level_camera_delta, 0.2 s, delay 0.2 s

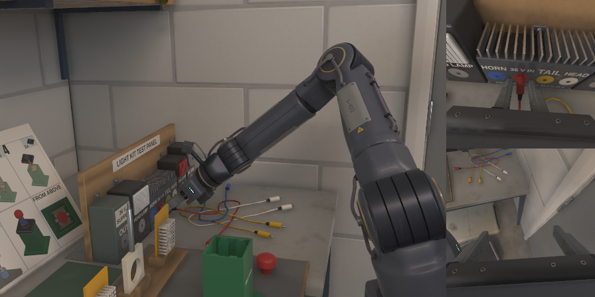R 570 153 1039, -50 78 38, 47 -13 87, 110. L -144 449 1100, -74 63 22, 29 0 96, 26. Base. Camera 1318, -1 27 96, 100 2 0

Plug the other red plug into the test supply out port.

R500500500 L516481493499496498500 B500500500
